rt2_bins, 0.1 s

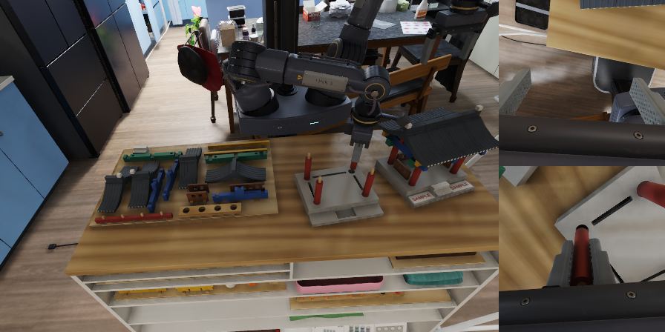R 492 79 96, 0 -1 -100, 86 -51 0, 17. L 340 373 287, 0 0 -100, 0 -100 0, 110. Base. Camera 1066 -274 650, -73 5 -68, 14 99 -8

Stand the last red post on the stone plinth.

0 128 128 128 128 128 128 255 128 128 128 128 128 128 0 128 128 128
